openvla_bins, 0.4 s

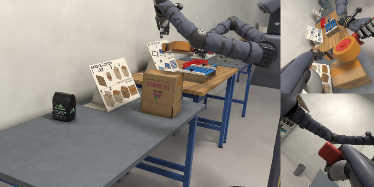R 361 -201 1916, -18 84 -51, -2 -52 -85, 0, tips 19 60 107, 20 40 77, 6 33 75, -8 28 72, -20 34 75. L 133 -320 1865, -7 95 31, -26 28 -92, 96, tips 15 26 115, 21 -121 115, 4 -121 116, -12 -121 113, -28 -115 94. Base. Camera 1446, 7 -96 -27

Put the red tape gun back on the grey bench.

109 135 146 180 116 119 0 128 128 128 128 128 128 128 128 128 128 128 128 128 128 128 170 124 161 142 90 114 255 128 128 128 128 128 128 128 128 128 128 128 128 128 128 128 128 128 128
